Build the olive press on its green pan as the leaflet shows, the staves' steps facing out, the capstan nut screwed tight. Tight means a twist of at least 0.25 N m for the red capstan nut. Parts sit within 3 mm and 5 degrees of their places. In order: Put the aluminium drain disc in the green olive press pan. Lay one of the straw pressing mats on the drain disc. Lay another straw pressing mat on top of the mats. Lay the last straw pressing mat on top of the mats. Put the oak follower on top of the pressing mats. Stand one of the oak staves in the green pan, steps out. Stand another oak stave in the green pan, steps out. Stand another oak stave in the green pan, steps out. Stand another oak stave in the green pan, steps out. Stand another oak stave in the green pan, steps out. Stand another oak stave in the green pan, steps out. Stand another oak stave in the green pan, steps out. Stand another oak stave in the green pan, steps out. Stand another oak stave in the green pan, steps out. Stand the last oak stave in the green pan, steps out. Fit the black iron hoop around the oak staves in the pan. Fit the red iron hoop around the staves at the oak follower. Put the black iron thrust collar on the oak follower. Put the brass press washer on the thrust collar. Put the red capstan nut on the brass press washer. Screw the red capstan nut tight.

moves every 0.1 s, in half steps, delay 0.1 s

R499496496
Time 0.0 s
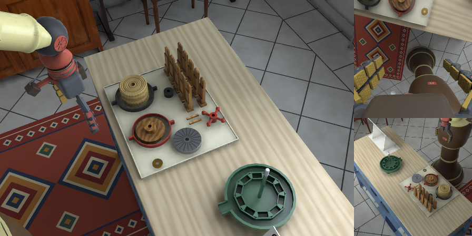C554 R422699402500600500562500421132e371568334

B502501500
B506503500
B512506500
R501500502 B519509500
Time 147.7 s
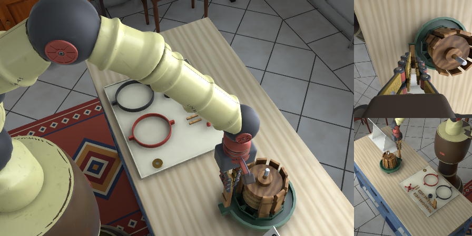C554 R526736369498600499595502531008e450595367

R546510515
R524516508
R509520503501500497500
R501514502
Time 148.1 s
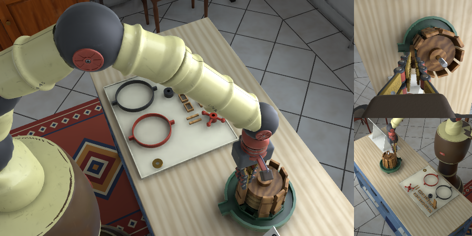C554 R533740371499600499595501531008e455600368

hold
hold
hold
R498498501
R501498502
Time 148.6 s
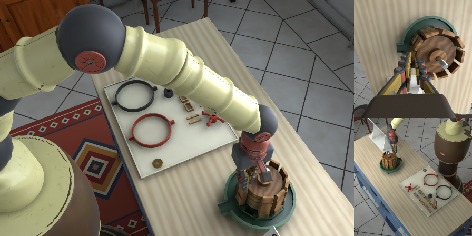C554 R534741371499600499595501531008e456600368

R501498502
hold
hold
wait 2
R496504501
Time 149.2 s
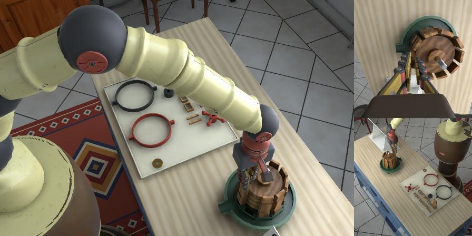C554 R534741371500600499595501531008e456601368

R496510501
R496514501
R498516501500500500514
R496518501
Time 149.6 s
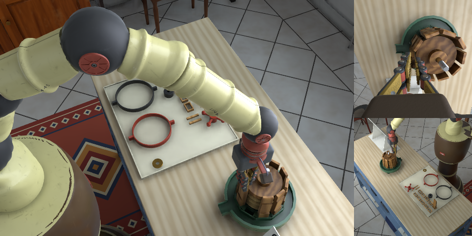C554 R534743371499600499595501531008e457602368

R496516501
R496508501
hold
hold
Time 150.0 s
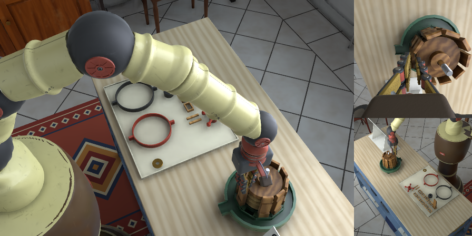C554 R534746371499600499595501531021e458604368

hold
hold
hold
R498480501
R496460505
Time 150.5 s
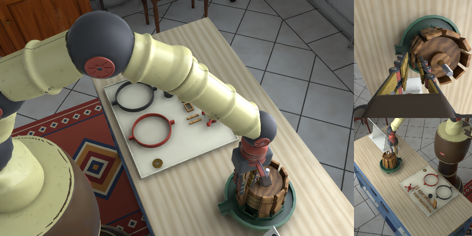C554 R534746371499600499595501531022e458603368

R486452526
R472460555
R462470590
R452482616500498500500
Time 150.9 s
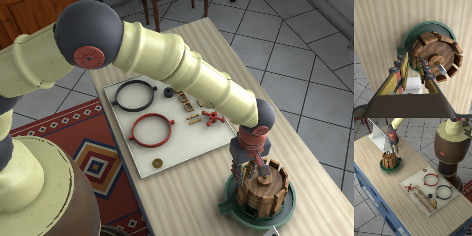C554 R531738379500600499595501531022e452597373

R447492629
R448498631500498500500
R447500629500496500500
R445502630
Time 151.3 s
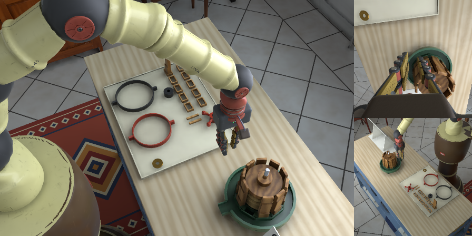C554 R521737405500600498595500533022e446595387

R443502631503498501500
R443504631503498501500
R445504630
R445502630503498501500
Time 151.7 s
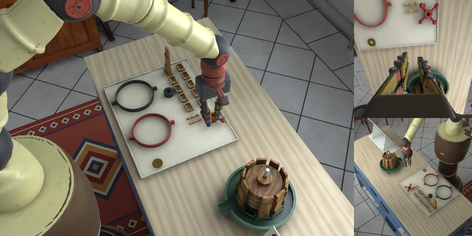C554 R510737432500600498594500535022e441596400

R446502632503498501500
R446504632503496501500
R446504632
R445504630
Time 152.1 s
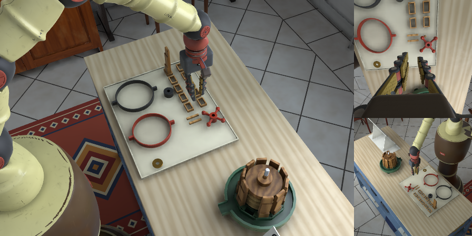C554 R499738459501600499593500536022e437600414

R445502630503498501500
R446502632
R446502632503496501500
R448504631
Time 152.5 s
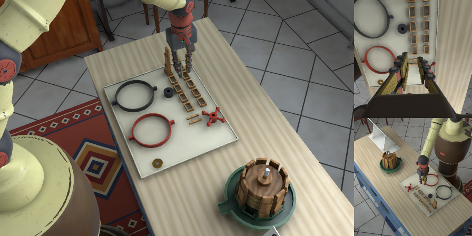C554 R488739486500600499593500538022e432607428

R447506629500498500500
R449506625500498500500
R455512609
R463518585503498501500
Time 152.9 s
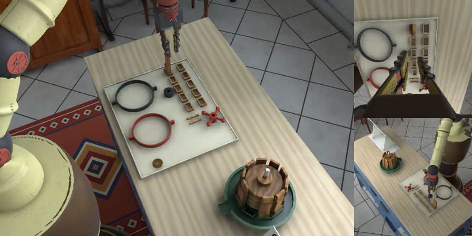C554 R478740512500600498592500539022e428617442

R477522552
R489522524
R497514507
hold
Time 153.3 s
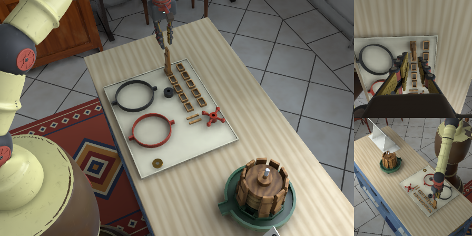C554 R474745522500600499592500540022e427623446

R498500501502500499500
hold
R498502501
R498510501
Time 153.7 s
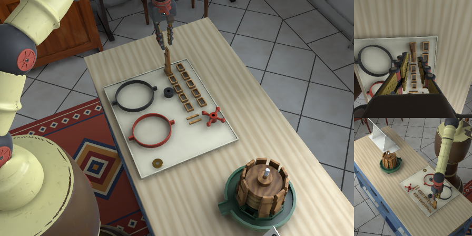C554 R474745522500600500592500540022e427623446

R498520501
R500530500500502500500
R500534500500502500478
R498530501
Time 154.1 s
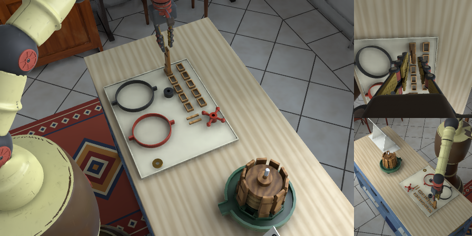C554 R475751522500600499592500539022e428627448

R496522501
R497508502
R497502499
Re508486502
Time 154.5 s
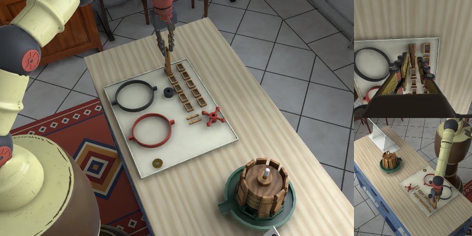C554 R475754522500600500592500539015e428628448

hold
hold
hold
R497484499
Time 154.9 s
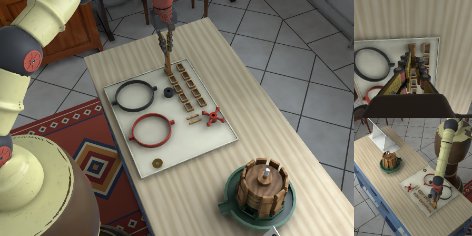C554 R475754522500600500592500539008e429628449

R497468495
R502456474
R508458444500498500500
R517464410500494500500
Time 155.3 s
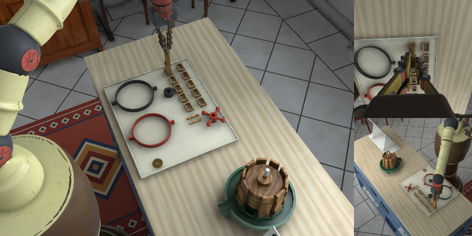C554 R475748519500600500592500539008e428620444

R520472386500492500500
R523482372498490501500
R524486371497488499500
R524490371497488499500
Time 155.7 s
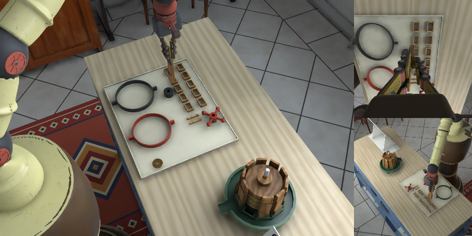C554 R481743491500600501589499546008e430606430

R523492369497488499500
R523492369497488499500
R525492368497488499500
R525492368496490501500
